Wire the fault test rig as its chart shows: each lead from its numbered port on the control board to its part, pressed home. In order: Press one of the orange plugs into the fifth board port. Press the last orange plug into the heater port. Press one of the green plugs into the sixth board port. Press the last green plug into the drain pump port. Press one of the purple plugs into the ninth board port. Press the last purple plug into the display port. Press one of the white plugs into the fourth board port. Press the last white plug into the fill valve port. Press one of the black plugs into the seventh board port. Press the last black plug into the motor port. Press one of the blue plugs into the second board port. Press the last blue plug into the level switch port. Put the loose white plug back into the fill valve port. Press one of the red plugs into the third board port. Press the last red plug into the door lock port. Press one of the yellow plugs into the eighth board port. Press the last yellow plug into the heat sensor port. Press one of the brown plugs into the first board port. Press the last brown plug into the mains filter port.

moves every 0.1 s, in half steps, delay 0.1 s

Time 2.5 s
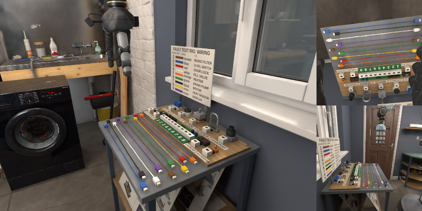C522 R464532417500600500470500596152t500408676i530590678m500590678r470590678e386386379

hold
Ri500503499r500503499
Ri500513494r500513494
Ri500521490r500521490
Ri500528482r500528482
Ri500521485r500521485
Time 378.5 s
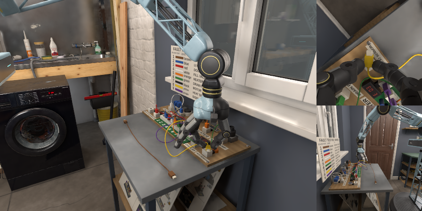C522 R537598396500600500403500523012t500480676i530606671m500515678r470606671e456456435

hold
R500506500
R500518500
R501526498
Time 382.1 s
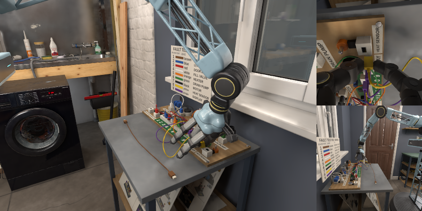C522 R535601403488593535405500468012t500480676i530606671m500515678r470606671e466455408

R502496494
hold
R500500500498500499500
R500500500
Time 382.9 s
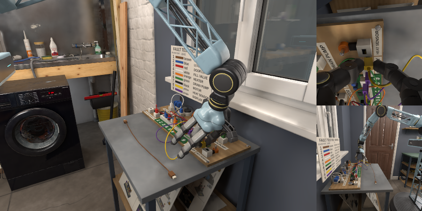C522 R535601402489594532405500468012t500480676i530606671m500515678r470606671e466454409

R500474500500504500500t500520491i500498501m500471485r500499501e494478495
R500448503500508500500t500521490i500494503m500469483r500494503
R500422503500516500500t500521490i500492504m500468483r500492504
R500412503500526503500t500521491i500492504r500494503
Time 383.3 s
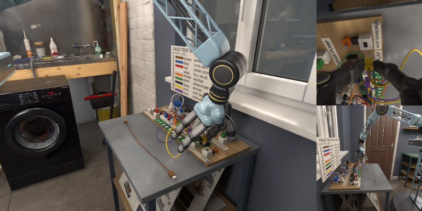C522 R535591402491594533403500474009t500482675i530601673m500514677r470601673e463447410

R500424500500534503500i500494503r500494503
R500448497500536503500t500520491
R500468497502538501500
R503478500502538501500
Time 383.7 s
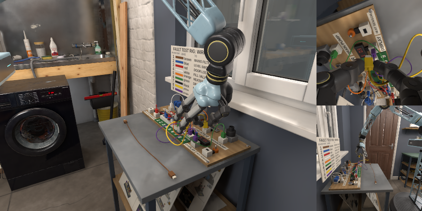C522 R535579402499594535400499500009t500482675i530596676m500514677r470596676e457436411

R501484498502538501500
R501490498499538502500
R500494497499538502500
R500496497500538500500
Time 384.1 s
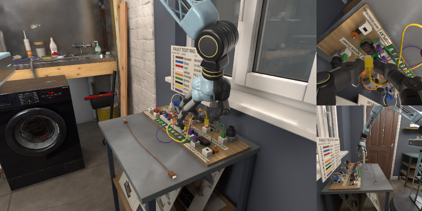C522 R536577402508594534404498528009t500482675i530596676m500514677r470596676e454432414

R501498498500538500500
R501500498500540500500
R501502498500540503500
R500504497500538503500
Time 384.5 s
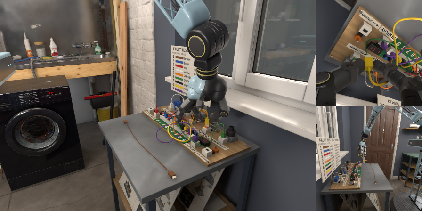C522 R536576401517594531416497554009t500482675i530596676m500514677r470596676e452430417

R500508497500538500500
R501514498500538500500
R500520500500538500500
R501532498500538500500
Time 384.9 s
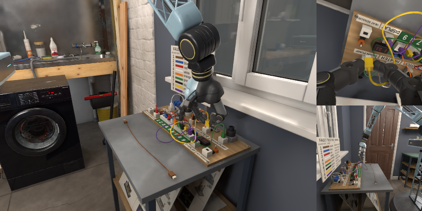C522 R537579401524594526434496575009t500482675i530596676m500514677r470596676e450430420

R502554497500536500500
R502572497499530502500
R501572498499520502500
R501558498500514500500
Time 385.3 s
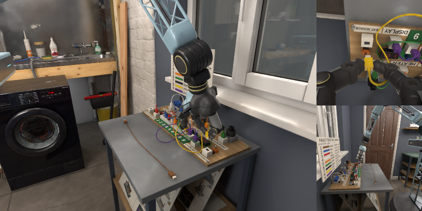C522 R537592400527594520452495588009t500482675i530596676m500514677r470596676e454439423

R500532497
hold
hold
hold
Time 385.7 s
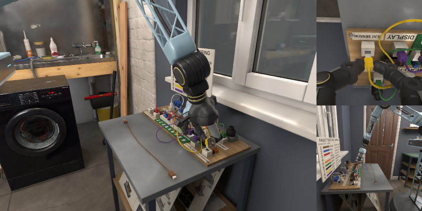C522 R537597400529594519455495589009t500482675i530596676m500514677r470596676e455441423

R500504500501502498500
R501510498504502498500
R500514497
R500514497
